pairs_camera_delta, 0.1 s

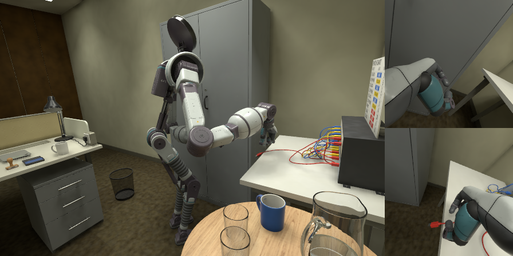R 457 112 1186, -15 97 20, 80 0 61, 11, tips 24 36 133, 26 81 135, 9 54 93. L 244 131 1449, 85 49 -17, -32 24 -92, 5, tips 24 -40 133, 26 -77 135, 8 -54 93. Base. Camera 1251, -7 -97 -24

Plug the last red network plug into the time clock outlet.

R: position x=-14 y=+26 z=+13 rotation rx=-4.2 ry=-4.4 rz=-3.6 grip=-1 thumb thumb_x=+0 thumb_y=+0 thumb_z=+0 index index_x=+0 index_y=+0 index_z=+0 middle middle_x=+0 middle_y=+0 middle_z=+0 | L: position x=+0 y=+0 z=+0 thumb thumb_x=+0 thumb_y=+0 thumb_z=+0 index index_x=-1 index_y=+0 index_z=+1 middle middle_x=+0 middle_y=+0 middle_z=+0 | base forward=+0 left=+0 turn_left=+0.0
